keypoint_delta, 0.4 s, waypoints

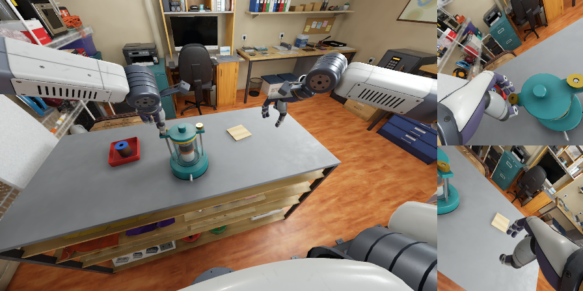R 204 325 466, 0 100 0, -42 0 91, 51, tips 15 14 125, 24 79 125, 6 80 125, -10 40 66, -21 40 59. L -207 335 420, 0 100 0, 46 0 -89, 32, tips 15 -23 124, 24 -70 125, 6 -71 125, -10 -41 66, -22 -39 59. Base. Camera 568, 0 71 70, 100 0 0

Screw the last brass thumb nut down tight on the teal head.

R501500500498501504502501496t500500499i500500500m499500500l500500500 L503499501521501538475501461t500501500i500500500m500500500r500500499l500500500 B500500500
